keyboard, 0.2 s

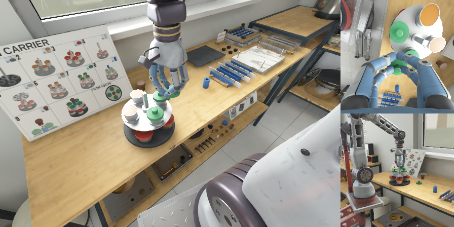R -5 281 352, 1 100 0, -82 1 57, 0, tips 19 -8 145, 18 6 144, -18 14 146, -18 -15 146. Base. Camera 462, 0 74 67, 100 0 0

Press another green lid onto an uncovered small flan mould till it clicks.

> a42 r20 s14 thumb 0 -1 0 index 0 2 1 middle 0 2 1 ring 0 -1 1
